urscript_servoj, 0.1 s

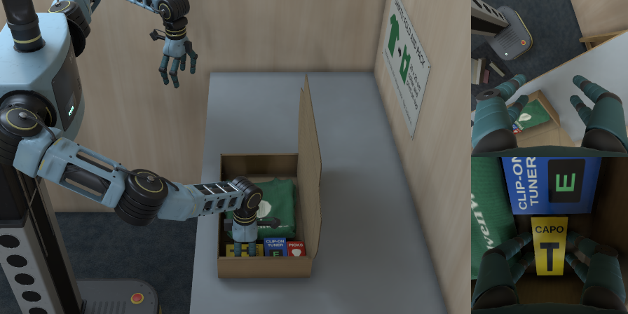R joints 64 17 -99 54 -102 62 -49, 531 -134 18, 0 0 -100, 0 -100 0, 50, tips 19 -34 131, 19 33 131, -19 33 131, -19 -33 131. L joints 104 91 -105 132 -91 90 101, 343 332 282, 0 0 -100, 51 86 0, 69, tips 18 42 131, 19 -42 131, -19 -43 131, -19 43 131. Torso joints 818. Base. Camera 515 -1126 1222, 0 75 -66, 100 -1 -1
servoj([1.1197, 0.3011, -1.7280, 0.9405, -1.7741, 1.0896, -0.8475]) # right
rq_move(140) # right
set_thumb([0.019, -0.034, 0.131]) # right
set_index([0.019, 0.033, 0.131]) # right
set_middle([-0.019, 0.033, 0.131]) # right
set_ring([-0.019, -0.033, 0.131]) # right
servoj([1.8229, 1.5860, -1.8330, 2.3094, -1.5804, 1.5675, 1.7620]) # left
rq_move(99) # left
set_thumb([0.018, 0.042, 0.131]) # left
set_index([0.019, -0.042, 0.131]) # left
set_middle([-0.019, -0.043, 0.131]) # left
set_ring([-0.019, 0.043, 0.131]) # left
set_torso([0.818])
set_base([0.000, 0.000, 0.0000])

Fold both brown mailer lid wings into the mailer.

servoj([1.1357, 0.3197, -1.7270, 0.9781, -1.7748, 1.1045, -0.8318]) # right
set_index([0.019, 0.034, 0.131]) # right
set_middle([-0.019, 0.034, 0.131]) # right
set_ring([-0.019, -0.034, 0.131]) # right
set_middle([-0.019, -0.042, 0.131]) # left
set_base([0.000, 0.000, 0.0001])
